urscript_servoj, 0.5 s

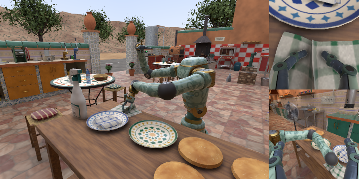R joints 78 33 -10 101 -55 81 -109, 367 -93 1172, -8 99 -7, 100 8 2, 83, tips 0 -50 96, 0 49 97. L joints 91 30 -92 95 -129 98 22, 502 134 810, 39 41 -83, 73 -68 0, 20, tips 0 15 96, 0 -15 96. Torso joints 249. Camera 509 889 1167, -8 -96 -28, -100 8 0
servoj([1.3644, 0.5712, -0.1731, 1.7564, -0.9685, 1.4181, -1.8965]) # right
rq_move(0) # right
set_thumb([0.000, -0.050, 0.096]) # right
set_index([0.000, 0.049, 0.097]) # right
servoj([1.5887, 0.5189, -1.5988, 1.6573, -2.2542, 1.7149, 0.3808]) # left
rq_move(195) # left
set_thumb([0.000, 0.015, 0.096]) # left
set_index([0.000, -0.015, 0.096]) # left
set_torso([0.249])

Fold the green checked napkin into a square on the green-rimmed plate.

servoj([1.3657, 0.5710, -0.1734, 1.7565, -0.9685, 1.4178, -1.8956]) # right
servoj([1.5835, 0.5196, -1.5980, 1.6508, -2.2494, 1.7074, 0.3762]) # left
rq_move(1) # left
set_thumb([0.000, 0.044, 0.097]) # left
set_index([0.000, -0.057, 0.092]) # left
